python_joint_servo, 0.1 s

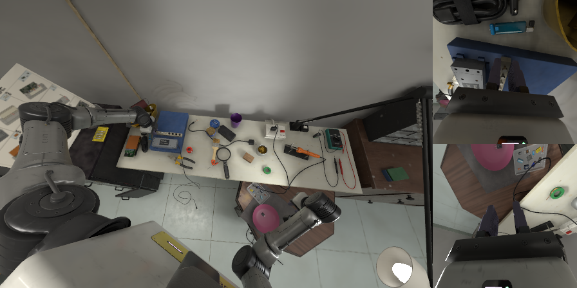R joints 3 -9 14 115 -11 -115 2, 384 -277 169, 0 0 -100, 34 94 0, 30. L joints 36 72 -84 79 81 -43 -54, 349 575 72, 0 0 -100, 90 44 0, 18. Torso joints 493. Base. Head 32 68. Camera 208 30 867, 32 20 -93, 53 -85 0
right.servo_j([0.055, -0.157, 0.253, 1.999, -0.184, -2.010, 0.026])
right.gripper.move(0.030)
left.servo_j([0.635, 1.260, -1.461, 1.377, 1.410, -0.748, -0.942])
left.gripper.move(0.018)
torso.move(0.493)
base.move(0.000, 0.000, 0.000)
head.move(0.559, 1.186)

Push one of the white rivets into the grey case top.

left.servo_j([0.636, 1.259, -1.461, 1.377, 1.410, -0.749, -0.942])
left.gripper.move(0.000)
head.move(0.556, 1.185)
